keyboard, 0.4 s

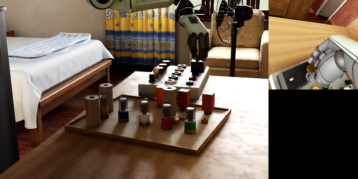R 247 321 1545, -1 100 0, 33 0 -94, 22, tips 18 34 148, 31 76 150, 8 75 149, -14 51 67. Camera 433, -1 28 96, 100 2 0

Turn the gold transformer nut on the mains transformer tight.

> a1 s1 q30 z6 thumb 0 -2 0 index 0 1 0 middle 0 2 0
